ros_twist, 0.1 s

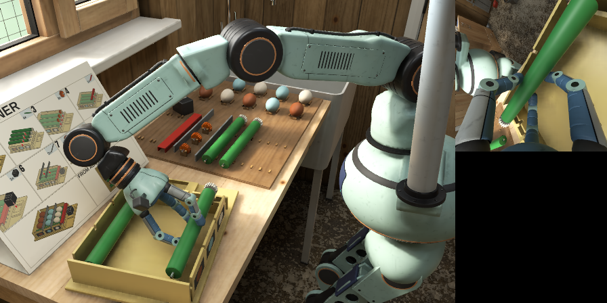R 305 414 71, -76 -14 -64, 63 10 -77, 40, tips 0 -22 147, 25 18 149, -25 19 148. Base. Camera -12 955 650, 34 -77 -55, -91 -41 0

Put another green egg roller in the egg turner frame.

twist: {linear: {x: -0.001, y: 0.003, z: -0.009}, angular: {x: 0.00, y: 0.00, z: 0.00}}
gripper: {position: 0.025}
thumb: {thumb_x: 0.000, thumb_y: 0.000, thumb_z: 0.000}
index: {index_x: 0.000, index_y: 0.000, index_z: 0.000}
middle: {middle_x: 0.000, middle_y: 0.000, middle_z: 0.000}
cmd_vel: {linear: {x: 0.000, y: 0.000}, angular: {z: 0.00}}
